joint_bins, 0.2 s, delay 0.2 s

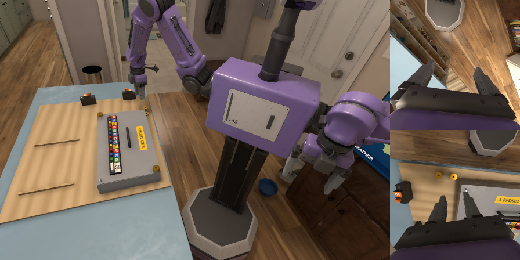R joints 164 22 -97 128 45 -45 -84, 34 -572 969, 2 1 -100, 47 88 2, 40. L joints 148 65 67 137 -14 -116 107, 300 197 1134, 0 0 -100, 0 100 0, 94. Torso joints 764. Base. Camera 743 54 1562, -69 -29 -66, -46 88 9

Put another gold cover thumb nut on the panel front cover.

119 139 129 126 148 127 107 109 128 129 128 128 127 128 128 255 129 128 128 128
